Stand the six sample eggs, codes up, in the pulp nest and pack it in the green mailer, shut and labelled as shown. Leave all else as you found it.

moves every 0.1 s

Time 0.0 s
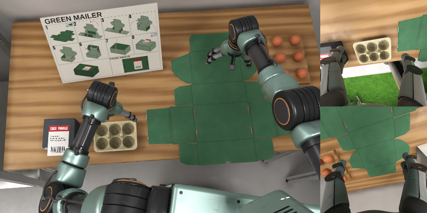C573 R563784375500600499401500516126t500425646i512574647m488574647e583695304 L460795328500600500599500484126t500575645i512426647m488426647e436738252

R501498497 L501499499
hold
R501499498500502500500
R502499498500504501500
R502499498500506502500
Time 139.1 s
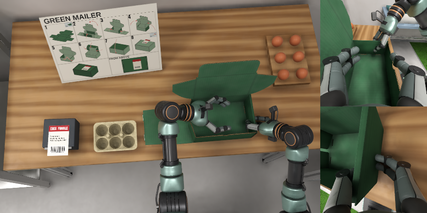C573 R590824330458581542591534524006t500488642i512511644m488511644e618815236 L562799330591542506506501400070t500547646i512460647m488461647e513798251

L520503506500500497500t500496500i500505500m500505500
L519502506500500497500t500496500i500505500m500505500
L519502506501500496500t500496500i500505500m500505500
L519502506500500496500t500495500i500505500m500505500
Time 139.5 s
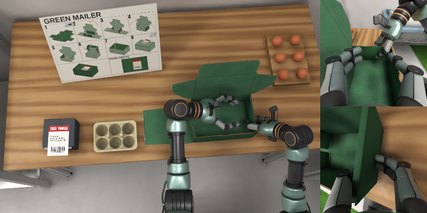C573 R590824330458581542591534524006t500488642i512511644m488511644e618815236 L570800333593537505505501400060t500542646i512466647m488466647e517797252

L520502506500500497500t500495500i500505500m500505500
Rt500517492m500485494 L519502506500500497500t500495500i500505500m500505500
L519503506500500497500t500495500i500505500m500505500
L518502507500500497500t500495500i500505500m500505500
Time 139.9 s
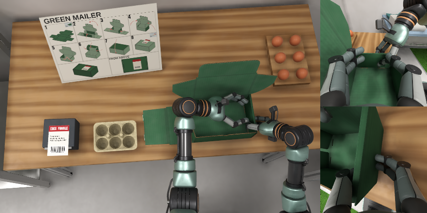C573 R590824330458581542591534524006t500488643i512511644m488511644e618815236 L578801335594533505505501400048t500537646i512471647m488472647e521794254

L519502507500500496500t500495500i500505500m500505500
L519502507500500496500t500495500i500505500m500505500
L517503506500500497500t500494500i500505500m500505500
L511506504t500494500i500505500m500505500
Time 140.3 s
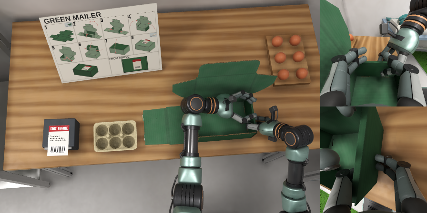C573 R590824330458581542591534524006t500488643i512510644m488511644e618815236 L587802338596528505505500400036t500531646i512477647m488478647e524790256

L504511501t500494500i500505500m500505500
L499511500500500500500t500494500i500505500m500505500
L498510499t500494500i500505500m500505500
L498509500t500494500i500505500m500506500
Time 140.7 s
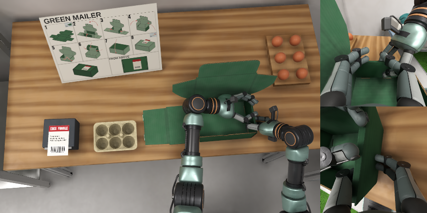C573 R590824330458581542591534524006t500488643i512510644m488511644e618815236 L588806339596527505504501400024t500523646i512483647m488482647e525790257

L498511499t500494500i500505500m500506500
L498511499t500494500i500505500m500506500
Lt500494500i500506500m500507500
Lt500494500i500506500m500508499
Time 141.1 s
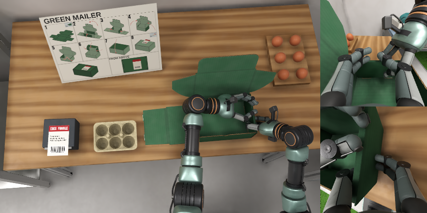C573 R590824330458580542591534524006t500488643i512510644m488511643e619815236 L588806339596527505505503400013t500516646i512488647m488485648e524789257

Lt500494500i500506500m500509499
Lt500494500i500506500
Lt500494499m500510498
Lt500498499i500501499m500506497
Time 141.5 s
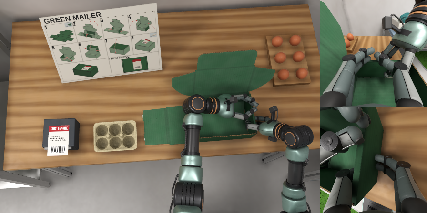C573 R590824330458580542591534524006t500488643i512510643m488511643e619815236 L588806339596527505505503400001t500509646i512495647m488487649e524789257

Rt500516493i500490496m500488495 L499511497t500493497i500506497m500512496
Rt500512495i500493498m500491497 L499513497t500488494i500510495m500517493
Rt500510497i500495499m500492498 L498515497t500487494i500511495m500518493
Rt500508497i500496499m500494498 L498516496t500493497i500507497m500514495
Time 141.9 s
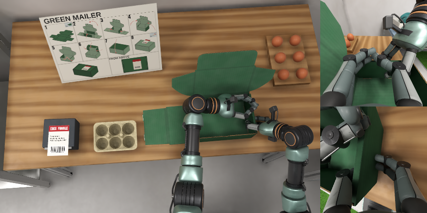C573 R590824330458580542591534524006t500487643i512510644m488511643e619815236 L588806340596527506505503400000t500503643i512497646m488490647e524789258

Rt500507498i500497500m500495499 Lt500501501i500502500m500507498
Rt500506498 Lt500503501i500501500m500506498
Rt500505498i500498500m500496499 Lm500506498
Lm500507498
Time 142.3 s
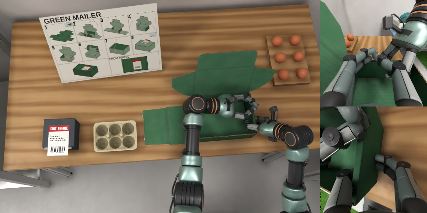C573 R590824329458580542591534524007t500487644i512511644m488511644e619815236 L588806340596527506505504400000t500505644i512497646m488489648e524789258

R498507499
Rt500503499i500499500m500497500
Rt500501500m500499500
Rt500499500i500501500m500501500
Rt500498500i500502500m500502500
Rt500497500i500503500m500503500
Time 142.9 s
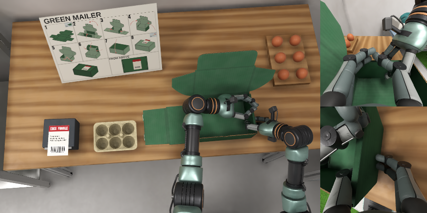C573 R590825329458581541591535524010t500485644i512513644m488513644e619815235 L588806340596527506505504400000t500506644i512497646m488489648e524789258

Rt500496500i500504500m500504500
Rt500491501i500509502m500510502
Rt500489501i500511502m500512502
Rt500490501i500508502m500508502
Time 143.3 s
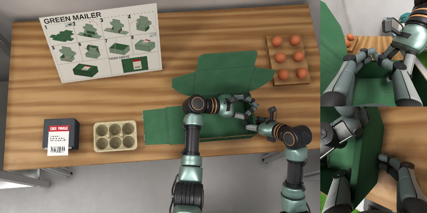C573 R589825329458581541590535524027t500477645i512521646m488522645e618815235 L588806340596526506505504400000t500506644i512497646m488489648e524789257

Rt500492501m500503501
hold
R501496501501500500500t500501500
R502492502t500504500
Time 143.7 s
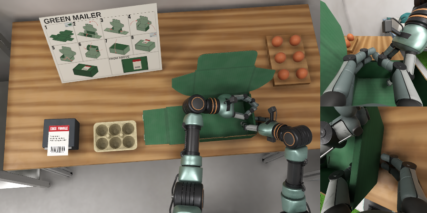C573 R589825329458581541590535524037t500470646i512525647m488525646e619815235 L588806340596526506505504400000t500506644i512497646m488489648e524789257

R501493502501500500500
L498513496
L498504496
R500500500t500504500i500496500m500497500 L496493496
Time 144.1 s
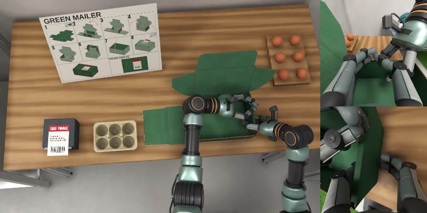C573 R590823330458580542590535524033t500474646i512525647m488525646e619815236 L588806340596527505505503400000t500506644i512497646m488489648e525789257

Rt500505500i500495500m500496500 L489480496
Rt500505500i500495500m500496500 L482470496
Rt500500499i500495500m500496501 L485477496t500499500
Rt500499500i500495500m500496501 L494490497
